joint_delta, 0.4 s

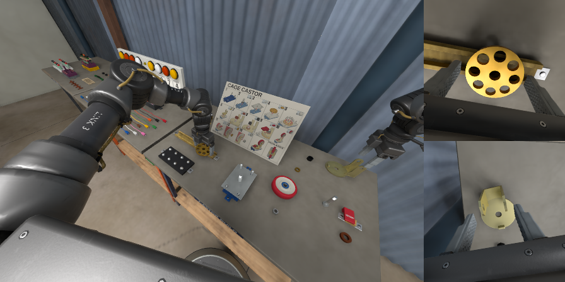R joints 101 32 -140 37 -68 40 18, 635 -534 109, 0 0 -100, -99 15 0, 60. L joints 99 13 -127 77 -57 16 -51, 600 177 30, 0 0 -100, -45 -90 0, 101. Torso joints 739. Base. Camera 129 19 596, 68 16 -72, 23 -97 0

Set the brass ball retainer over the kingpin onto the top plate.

R500500501501500499500500 L501501502503498499504480 B500500500
